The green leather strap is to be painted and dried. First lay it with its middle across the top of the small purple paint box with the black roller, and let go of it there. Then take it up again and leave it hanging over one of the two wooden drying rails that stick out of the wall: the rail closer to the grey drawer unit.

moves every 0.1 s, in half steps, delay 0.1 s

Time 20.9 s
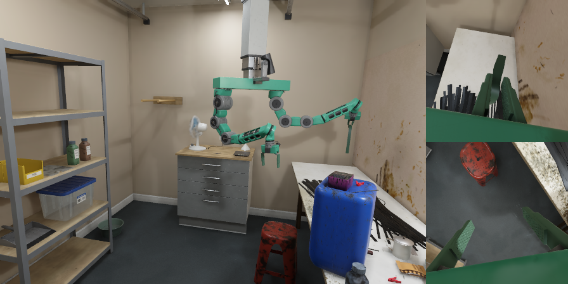C510 R602619679511599501575493434104e533583745 L792552793527571565592500461019e692547776

L513408435500514500500
L511414439500514500500
L510422445500512500500
L507430451500512500500
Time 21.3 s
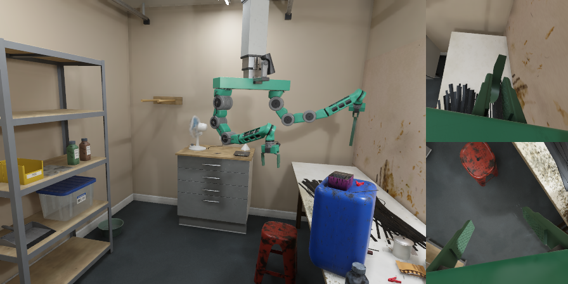C510 R602619679511599501575493434104e533583745 L794535781533571563588500453019e695535770

L507440458500510500500
L506448462500508500500
L505458470500506500500
L505466476
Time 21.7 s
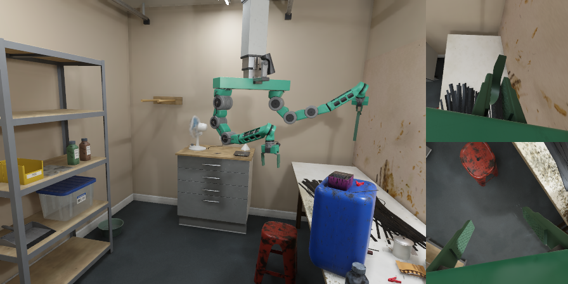C510 R602619679511599501575493434104e533583745 L795525774536571561586500448019e697527766

L504480486500504500500
hold
hold
hold
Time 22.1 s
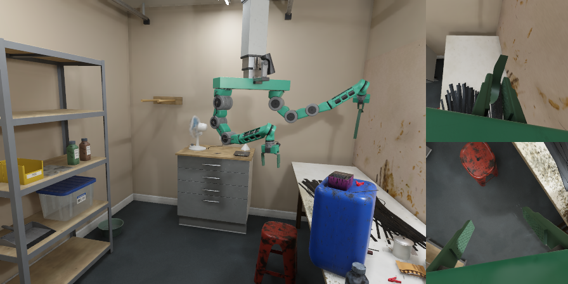C510 R602619679510599501575493434104e533583745 L796522772537571560585501447018e697525766

L500500500
hold
hold
hold
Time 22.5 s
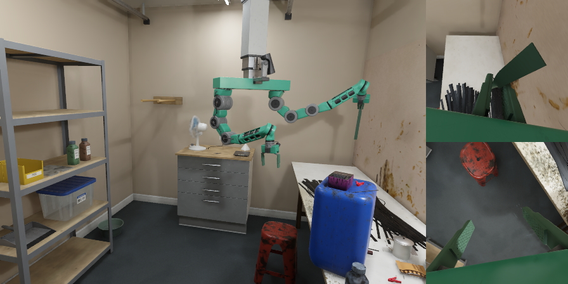C510 R602619679510599501575493434104e533583745 L796522772537571560585500447018e697525766

hold
hold
hold
hold
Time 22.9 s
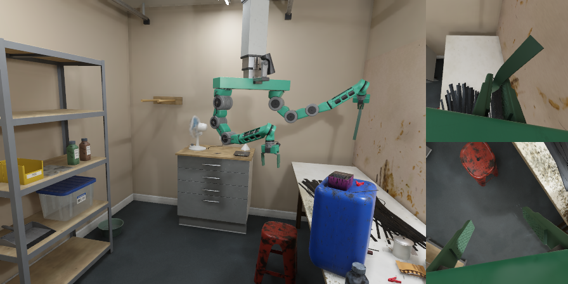C510 R602619679511599501575493434104e533583745 L796522772537571560585500447018e697525766

hold
hold
hold
hold
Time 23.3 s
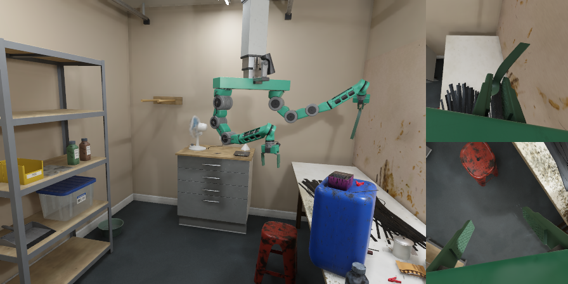C510 R602619679511599501575493434104e533583745 L796522772537571560585500447018e697525766

hold
hold
hold
hold
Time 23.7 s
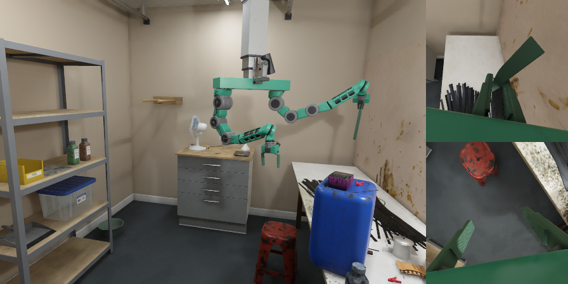C510 R602619679511599501575493434104e533583745 L796522772537571560585500447018e697525766

hold
hold
hold
hold
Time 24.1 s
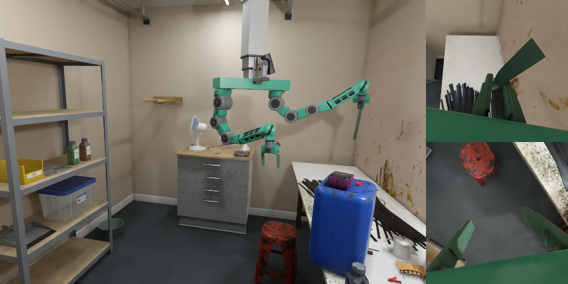C510 R602619679511599501575493434104e533583745 L796522772537571560585500447018e697525766

hold
hold
hold
hold
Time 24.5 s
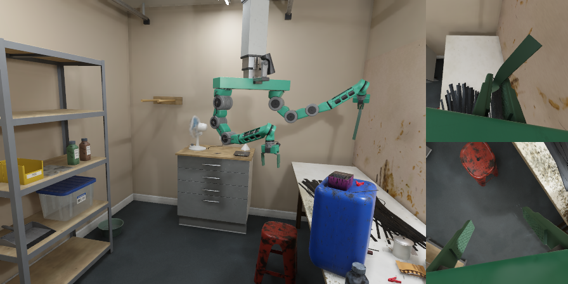C510 R602619679511599501575493434104e533583745 L796522772537571560585500447018e697525766

hold
hold
hold
hold
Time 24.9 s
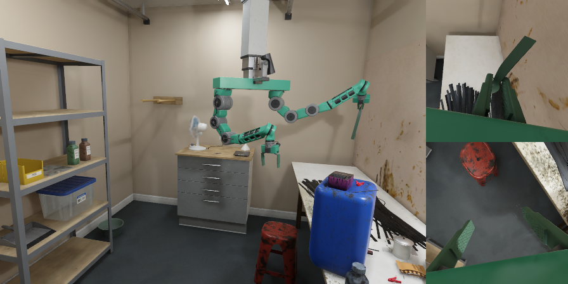C510 R602619679511599501575493434104e533583745 L796522772537571560585500447018e697525766

hold
hold
hold
hold
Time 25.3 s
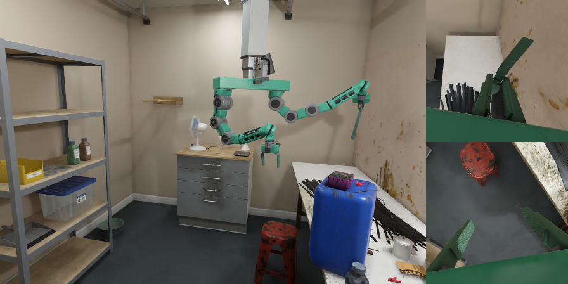C510 R602619679511599501575493434104e533583745 L796522772537571560585500447018e697525766

R500506500 L500506500
R500516500e500516500 L500516500e498512502
R500528500e500528500 L500528500e498524500
R500538500e500540500 L500538500e500536500
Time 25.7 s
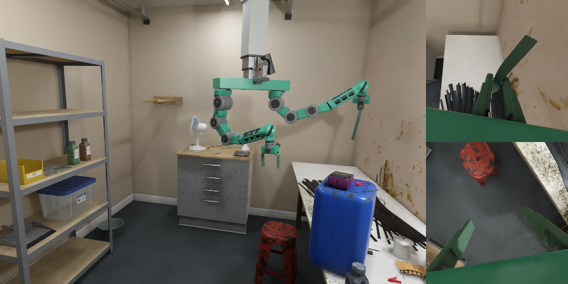C510 R602622679510599501575493434104e533585745 L796525772537571560585500447018e697527766

R500546500e500544500 L500546500e500544500
R500556500e498548502 L500554500e498552500
R500556502e498550502 L500556500e498554500
R500552502e498550502 L500552500e500552500
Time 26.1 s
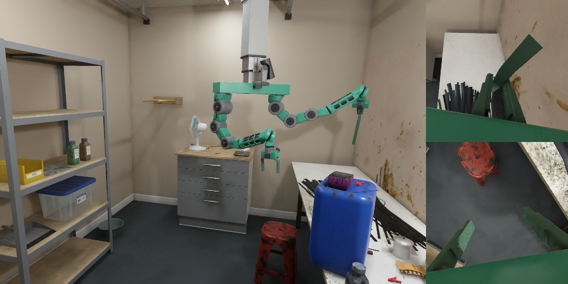C510 R602632679510599501575493434104e532594745 L796535772537571560585500447018e696537766

R500546500e500550500 L500548500e500548500
R500550500e500550500 L500550500e500550500
R500548500e500548500 L500548500e500548500
R500548500e500546500 L500548500e500548500
